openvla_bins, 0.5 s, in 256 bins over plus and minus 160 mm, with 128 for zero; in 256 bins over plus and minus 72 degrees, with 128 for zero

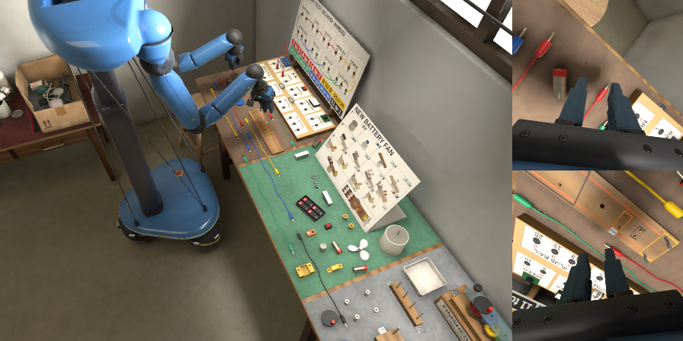R 56 -280 1767, 28 54 80, -89 -17 43, 21. L -110 -542 1988, -4 30 95, 61 -74 26, 30. Base. Camera 1339, 0 -61 -80

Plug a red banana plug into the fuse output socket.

156 107 146 127 127 128 58 153 139 146 154 110 175 82 128 128 128
